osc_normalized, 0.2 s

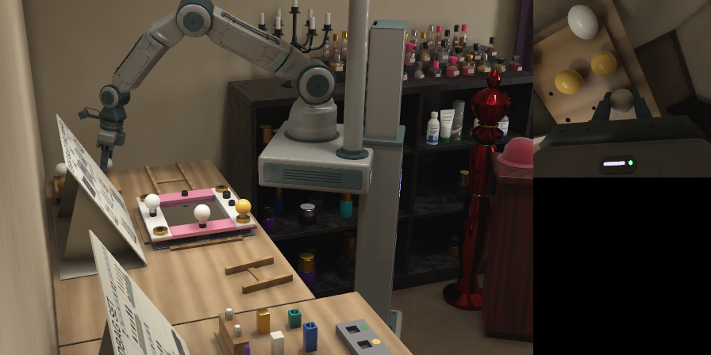R 673 126 43, 21 4 -98, 20 -98 0, 37. Base. Camera -247 1867 760, 22 -90 -37, -97 -23 0

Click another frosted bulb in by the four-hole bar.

[-0.115, 0.050, 0.144, -0.001, 0.003, 0.071, 1.00, 0.000, 0.000, 0.000]
